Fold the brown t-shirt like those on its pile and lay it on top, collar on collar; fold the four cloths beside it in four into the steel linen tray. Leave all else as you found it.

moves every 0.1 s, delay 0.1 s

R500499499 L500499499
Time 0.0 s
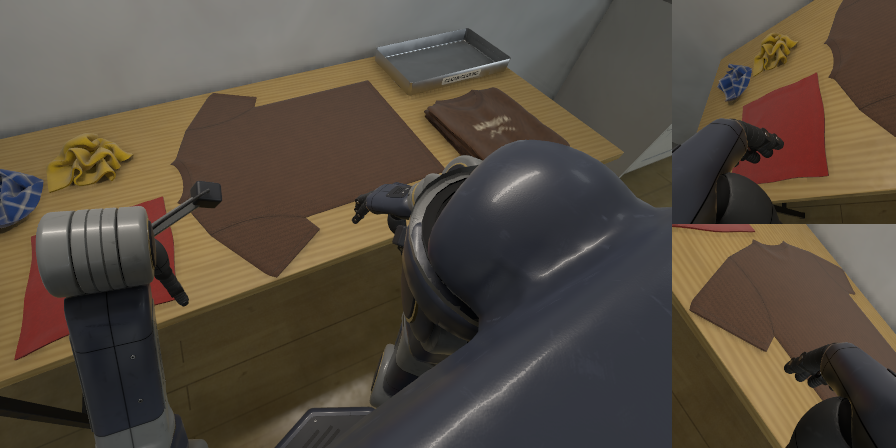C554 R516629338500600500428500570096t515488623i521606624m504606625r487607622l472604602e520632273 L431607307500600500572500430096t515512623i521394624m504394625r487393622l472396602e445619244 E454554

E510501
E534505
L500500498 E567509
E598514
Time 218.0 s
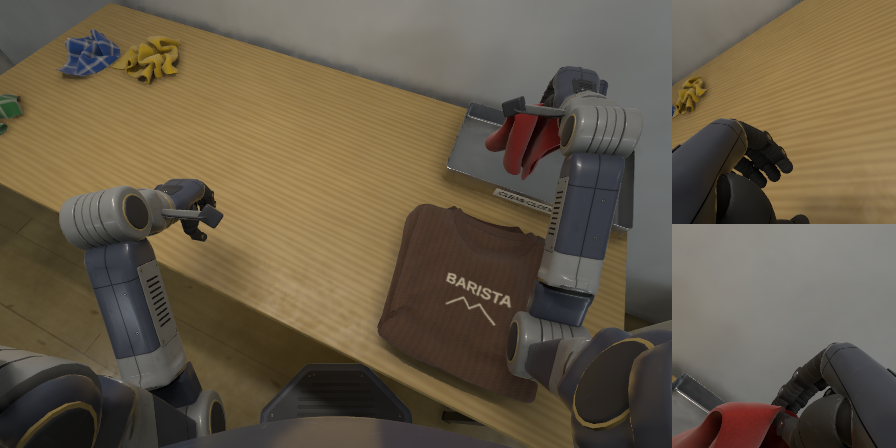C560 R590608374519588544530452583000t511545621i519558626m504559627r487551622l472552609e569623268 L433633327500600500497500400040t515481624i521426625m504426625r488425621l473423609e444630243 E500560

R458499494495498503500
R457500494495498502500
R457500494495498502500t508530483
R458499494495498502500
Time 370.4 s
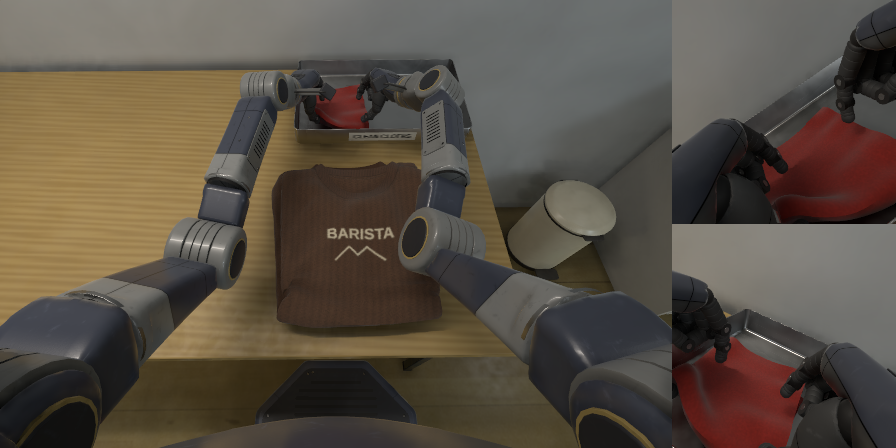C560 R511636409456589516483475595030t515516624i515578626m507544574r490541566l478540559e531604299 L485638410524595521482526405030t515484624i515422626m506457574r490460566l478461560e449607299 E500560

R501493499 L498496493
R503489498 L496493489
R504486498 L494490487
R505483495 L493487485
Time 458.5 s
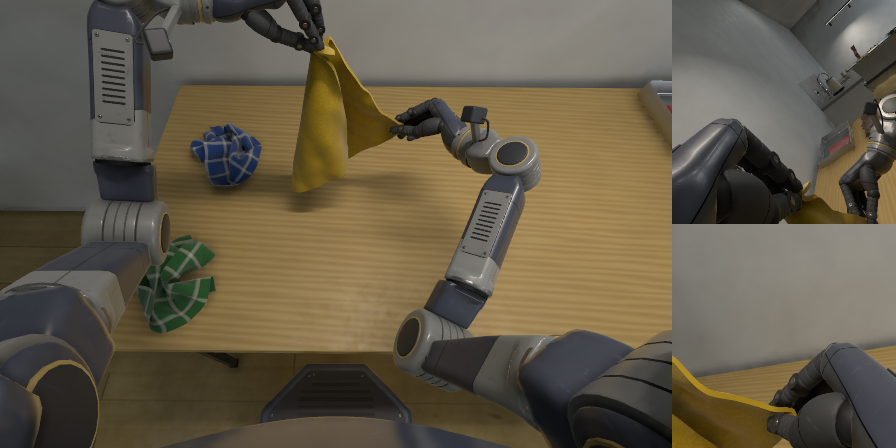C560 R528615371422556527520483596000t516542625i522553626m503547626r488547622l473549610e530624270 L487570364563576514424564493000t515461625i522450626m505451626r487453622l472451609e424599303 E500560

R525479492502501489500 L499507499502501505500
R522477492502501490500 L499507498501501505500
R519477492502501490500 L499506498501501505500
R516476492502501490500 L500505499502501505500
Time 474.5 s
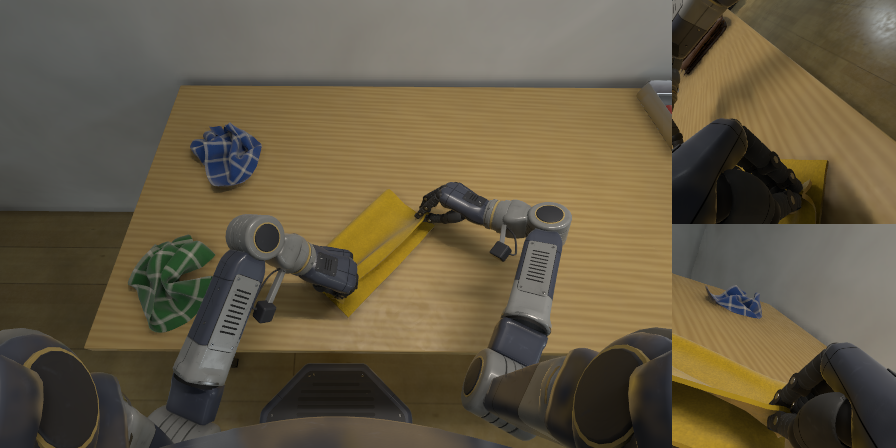C560 R545659344448584517441450563000t516543625i521554627m503547626r488547622l473549610e553630255 L496660301506600506401505515000t515460625i522450626m505450627r487453622l472451609e442630238 E500560

R504507496 L502508496500501501500
hold
hold
hold
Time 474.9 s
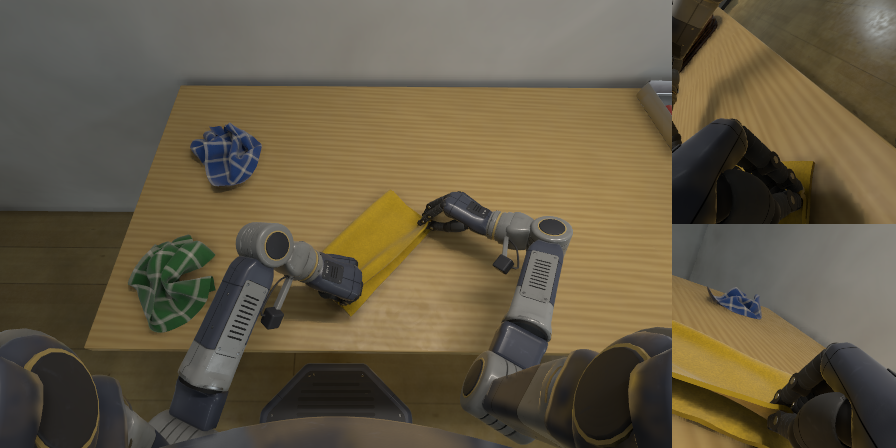C560 R546662343446582519442448563000t516543625i521554627m503547626r488547622l473549610e553630254 L497662300505600506401504517000t515460625i522450626m505450626r487453621l472451609e442630237 E500560

Rt503533481i498479490m502492495r499502500l499502500 Lt504465481i496520490m500510493r500497501l499498500
Rt501512493i499495497m501506499r500508500l497512501 L500501499500500500500t502486493i498503497m499496498r500492500l498492501
Rt499485500i500514499m501519500r499526502l497522501 L500500499t500513500i500483501m500478502r498474502l498479501
R500498500t499476500i500519499m501528502r500524500l501525500 Lt500523501i500478500m500477500r500474500l501476500
Rt498471501i499518498m501524500l503512499 L499499499t501525500i499480499m502480498r501478499
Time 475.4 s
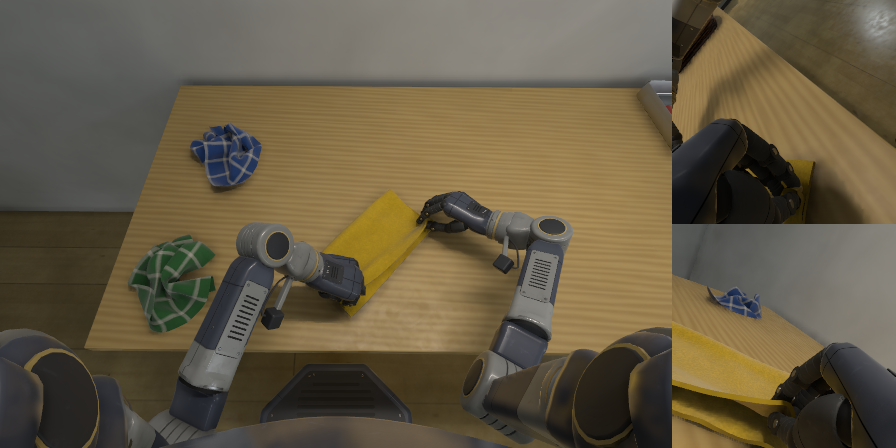C560 R546662343446582519442448563015t516534624i521564626m504564626r487568623l470569611e553630255 L498662300505600506401504517018t515468624i522437626m503433627r486433623l470433610e442630237 E500560

Rt499484500i500511499m501512499r501507498l502507499 L499498499t500514500i499488499m501492498
Rt499495500i500504500m500502499l501503499 Lt500504499r500497500l501496499
R499499498i500500501 Lt500499500i500499500m500501500r500501501
L500498499m500501500l500499500
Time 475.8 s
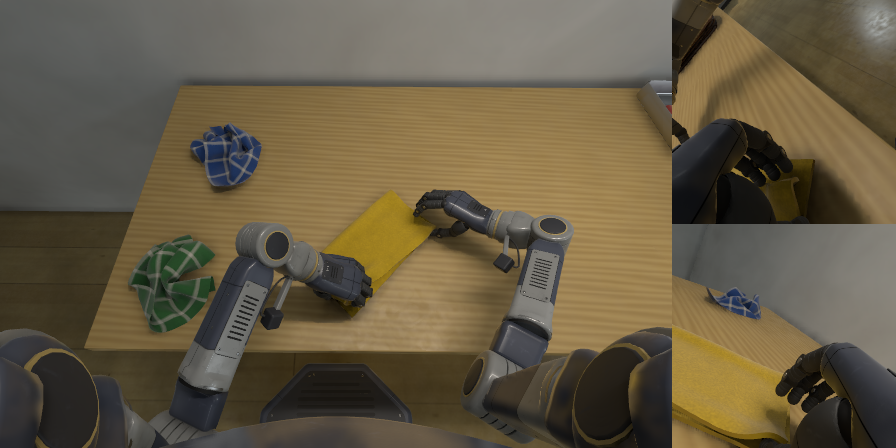C560 R546661343446582519442448562041t515519624i521575625m504575625r488575621l473576609e553630255 L497662300505600506401504517042t515482624i521425625m504425625r488424622l473423609e442630237 E500560

R499499499i500499500l500501500 Lr500501500
hold
L499499500
hold
Rt501499500 L499499499
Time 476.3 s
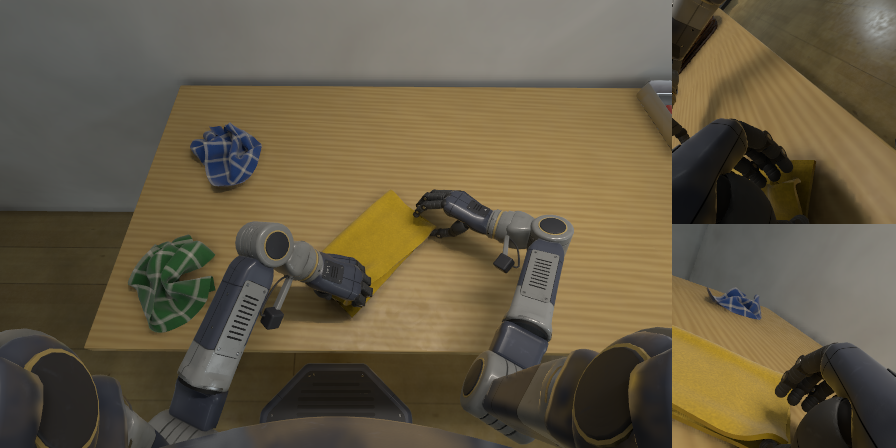C560 R546661343446582519442448563040t515519624i521574625m504575625r488575621l473577609e553630255 L497662300505600506401504517041t515481624i521425625m504425625r488425622l472423609e442630237 E500560

hold
hold
R506498499 L500494499
R512496498 L500488499
R514494498 L500484499500498500500
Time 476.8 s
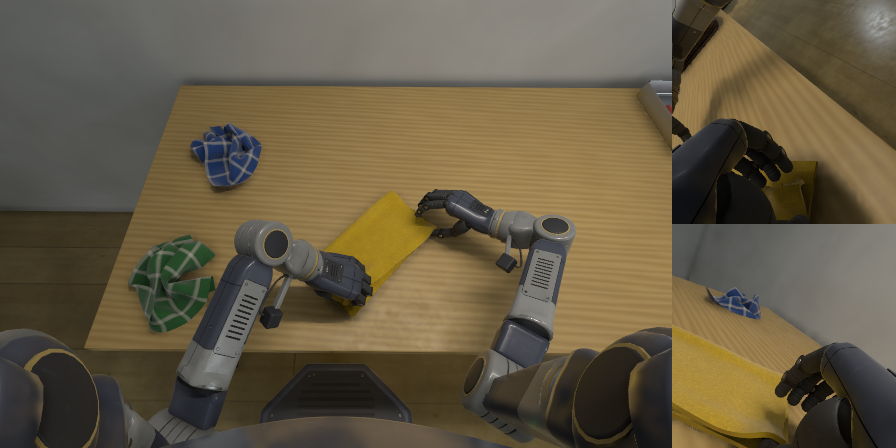C560 R549660343446582519442448563041t516519624i521574625m504575625r488575621l473577609e554629255 L497659300505600506401504517040t515481624i521425625m504425625r488425622l472423609e441630238 E500560

R514492498499502500500t499500500 L499483500499496499500
R511489498497504499500 L497483501498492499500
R507487498496506498500t500501500 L496484503497487499500
R504486498495508498500 L494486505496485499500
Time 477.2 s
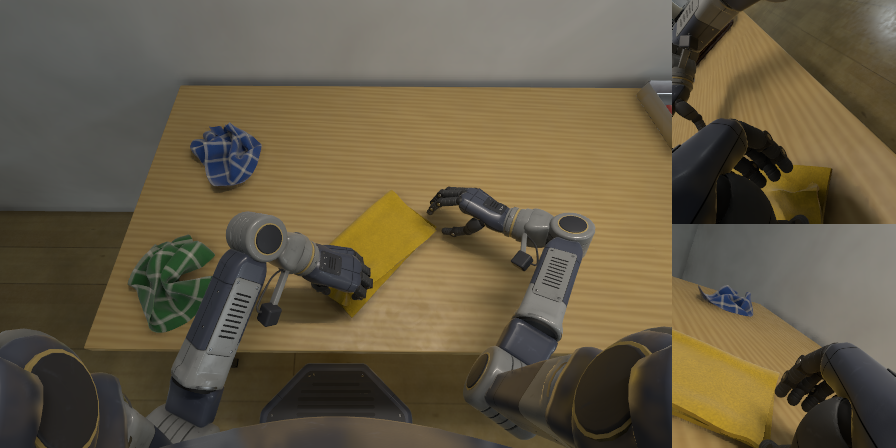C560 R554656342448584518445451567041t515519624i521574625m504575625r488575621l473577609e554629255 L497652301505600504400505504040t515481624i521425625m504425625r488425622l472423609e441630238 E500560

R503485498495508498500 L492487507496484498500
R501485498495508498500 L491489509496484498500
R501486498495508498500 L491490511496485499500
R500488498495508498500 L491492512496485499500
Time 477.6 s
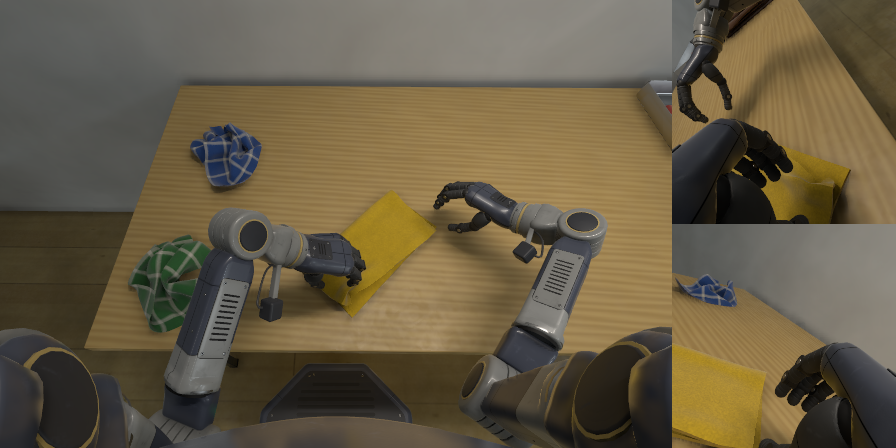C560 R555650342453587518453458578040t515519624i521574625m504575625r488575621l473577609e552630252 L493647305507600499402507481040t515481624i521425625m504425625r488425622l472423609e441630239 E500560

R499490498495508498500 L491494512496485498500
R498491497494509497500 L491495513496485498500
R497492495493511497500 L492495514497484499500
R495493493492512497500 L492496516497484499500
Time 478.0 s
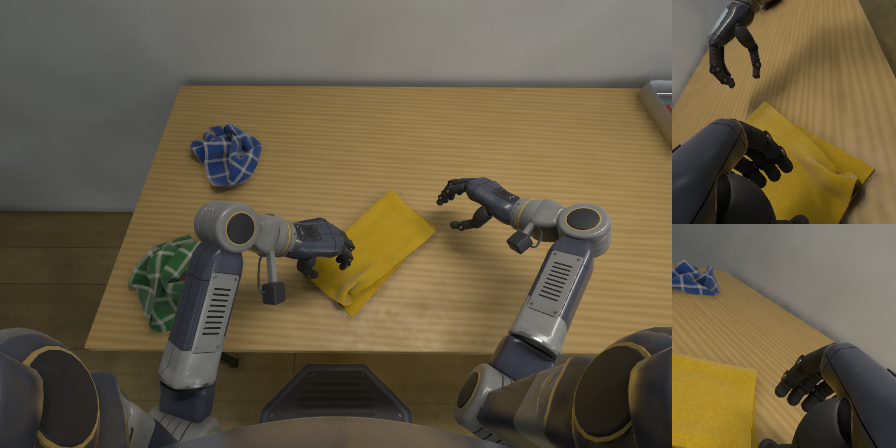C560 R555647341459590516463468587040t515519624i521574625m504575625r488575621l473577609e549630249 L490645311510599495410507458040t515481624i521425625m504425625r488425622l472423609e441630240 E500560

R493493491492512497500 L492496518496485499500
R491493490492512497500 L491497521496485498500
R489494489492511497500 L492497523497485498500
R488495487492511497500 L492497524496485499500
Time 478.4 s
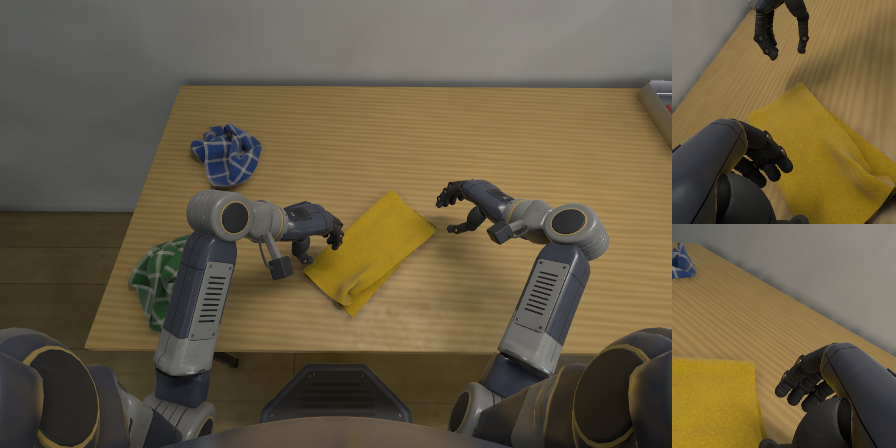C560 R551644337466593511478481596040t515519624i521574625m504575625r488575621l473577609e546630243 L487643320514599492422506438040t515481624i521425625m504425625r488425622l472423609e438630245 E500560

R487495485492512497500 L492497526496485499500
R485495484493512497500 L491498528497484498500e486498521
R484496484493512497500 L491498529497484498500e486497522
R485497484493511497500 L491498528497486499500
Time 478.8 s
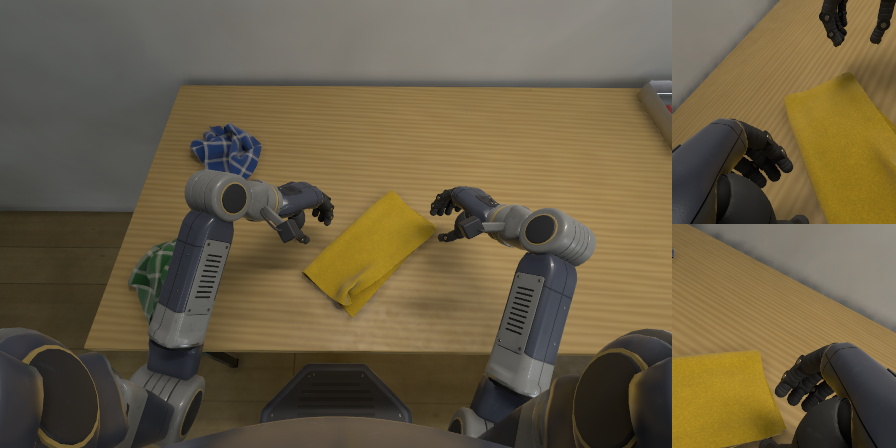C560 R546642330472596506496492600040t515519624i521574625m504575625r488575621l473577609e543630235 L483642332518598489439503421040t515481624i521425625m504425625r488425622l472423609e432629255 E500560

R486498485493509497500 L493499526497488499500
R488499488495507498500 L495500520498490499500
R491499491497505499500 L496499514499493499500
R495499494498503500500 L498499507500496500500
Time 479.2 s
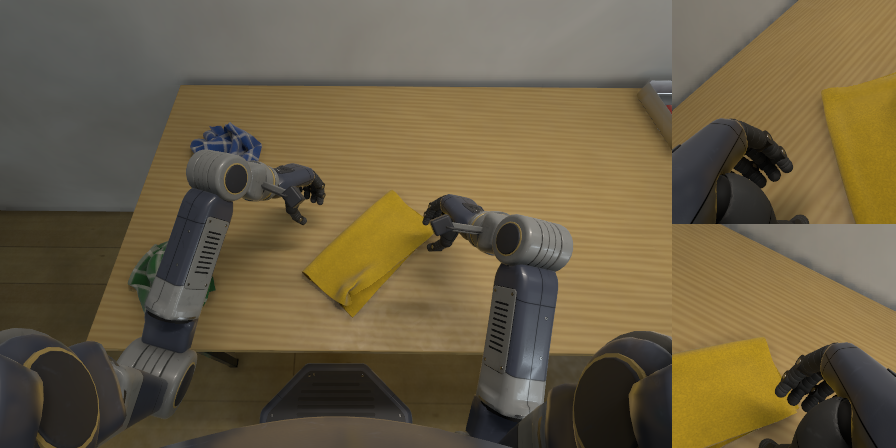C560 R541642325475597502508500600040t515519624i521574625m504575625r488575621l473577609e542629230 L481642342521597488451500413040t515481624i521425625m504425625r488425622l472423609e430628262 E500560

R499499498499501500500
L500500499500500500500
hold
R500500499
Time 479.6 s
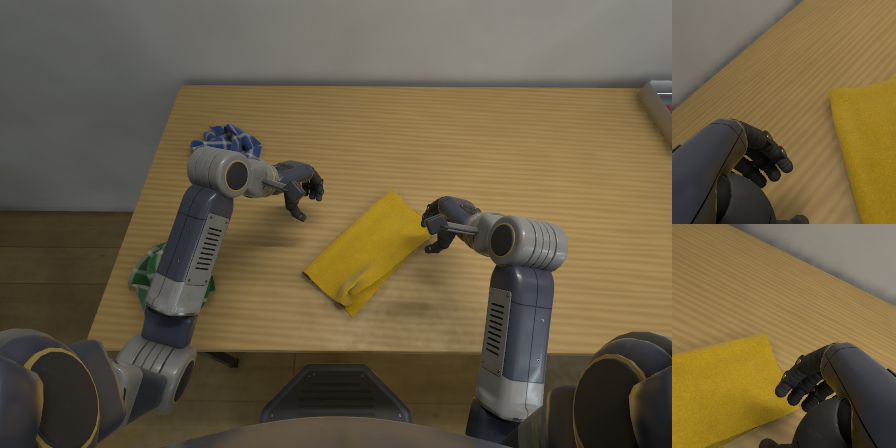C560 R540642325475597501508501600040t515519624i521574625m504575625r488575621l473577609e542629230 L481642342522597488452500412040t515481624i521425625m504425625r488425622l472423609e430627262 E500560

L500499499
Lt500503501i499496501m500504498r500501500
Lt500513502i498486502m500519487r500512495l501505499
Lt500523501i496477501m501527471r501527479l504523491
Lt500526498i495478498m502525456r502533455l507537470
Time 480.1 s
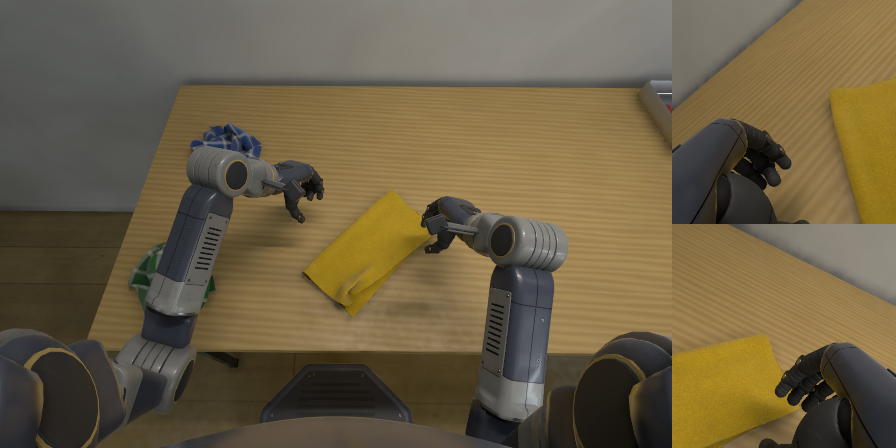C560 R540642325475597501508501600040t515519624i521574625m504575625r488575621l473577609e542629230 L481642342522597489452500412051t515493626i519411627m504444611r488439615l474432608e430627262 E500560

Lt500519497i496483496m502513468r502521457l505530456
Li498492497m501501482r501508471l502513464
Lm500500492r501501490l500502482
Ll501500496
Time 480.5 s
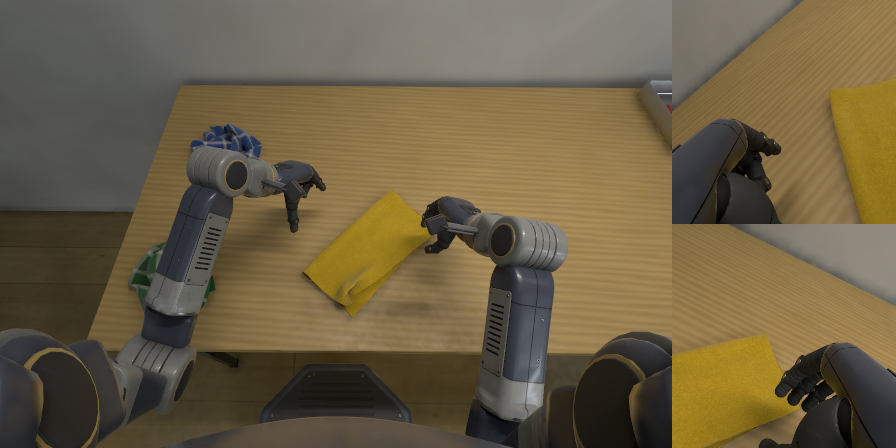C560 R540642325475597501508501600040t515519624i521574625m504575625r488575621l473577609e542629230 L481642342521597489452500412070t515512623i515398625m506455577r490461571l478461564e430627262 E500560

Lr500499495l500500496
Rt500497501i500505501m500495498r500499500
Rt500487502i498515502m500483487r500488495l501494499 Lr500500498l500500498
Rt500477501i496522501m501470467r501473479l504475491 Lr500500499l500500499
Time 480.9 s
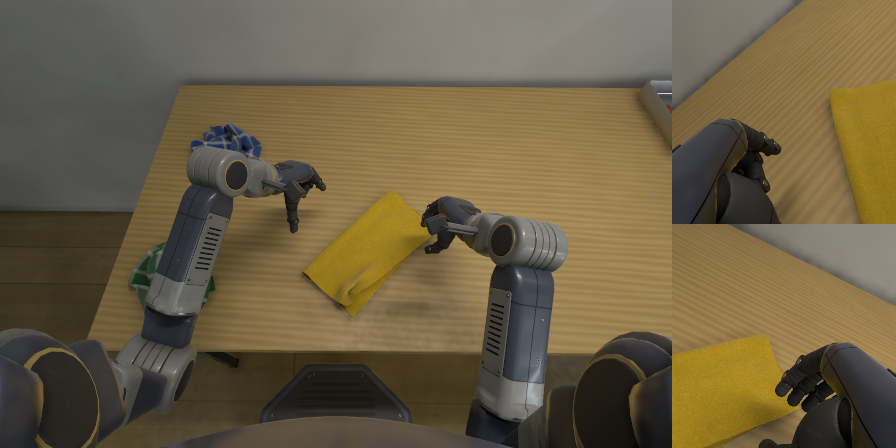C560 R540642325475597501508501600044t515515625i521580627m504568622r488572620l473576609e542629230 L481642342522597489452500412070t515512623i515398625m506456574r490460566l478461560e430627262 E500560

Rt500474498i495525497m502476458r502467455l507462469
Rt500481497m502488465r502479457l505470456
Ri498508497m501498485r501492471l502488462
Rm500499494r501499490l500499483
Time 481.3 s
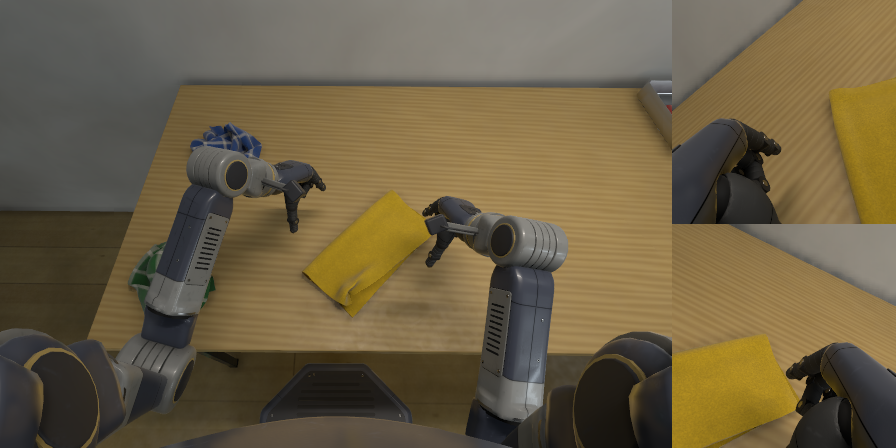C560 R540642325475597501508501600069t515489623i516602625m506544578r490540573l479538566e542629230 L481642342522597489452500412070t515512623i515398625m506456574r490460566l478461560e430627262 E500560

Rm500500496
Rt500503501i499496500r500501496l500501497 L501499499t500496501i499504500
R498500497500503500500t500512501i499488500m500500498 L508500500500503500500t500489501i499512500
R495501494501507501500t500515501i500490500 L516501500500506499500t500486501i500510500
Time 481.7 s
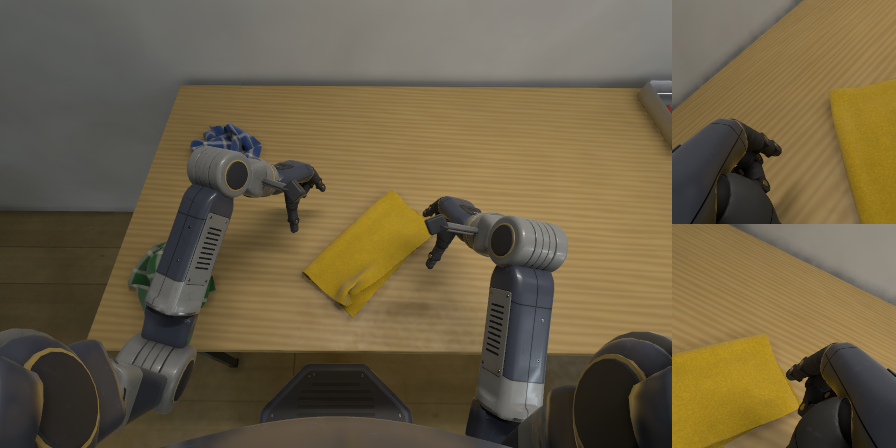C560 R540642324475597502510501599063t515492624i515596627m506544574r490540567l479539560e542629229 L482642343521597488451500413062t515508624i515404626m506456574r490460566l478461560e430627263 E500560

R491503492501510502500t500512500 L523502501499509498500t500487500i500506499
R489505491501513502500t500510499i500492499 L529505501499511498500t500488500i500508499
R488508492501516502500t500512500i500489500e492491475 L532509500500513498500t500487500i500511500
R486512493501518502500t500513500i500488500 L532512500499514497500t500487500i500512500
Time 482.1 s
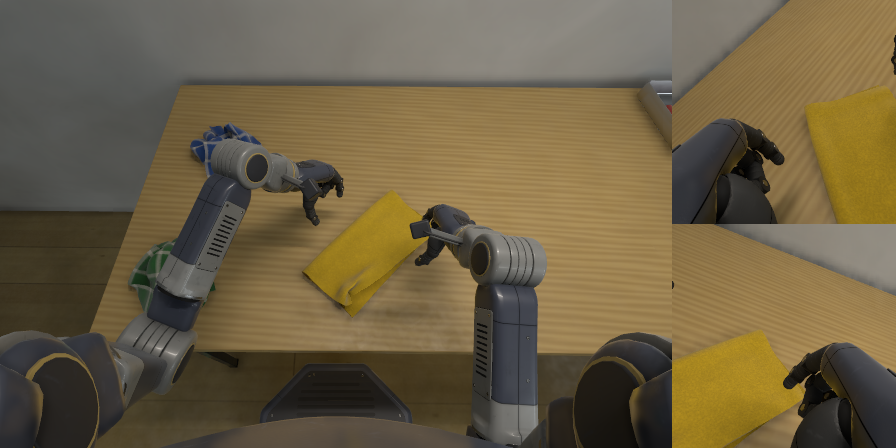C560 R536645322473596508529500596040t515508624i515584625m506544574r490540567l478539560e540626220 L494645343521596483437500422040t515491624i515416625m506456574r490460566l478461560e429625270 E500560

R485516495502518502500t500504500i500497500r500500499 L529515500499515497500t500499500i500501500
R485518497502516502500t501515498i501485498m500500498r500500498l500500498 L525517499499514497500t501491499i501510499m500500499r500500499l501500499
R486521500501513502500t500502500i500496500m500500501r500500499l501500500 L520521496500511498500t500499500i500504500m500500501r500499500l501500500
R487523503501509501500t500502500m500500501 L515523495501508499500t500497500i500505500m500500501
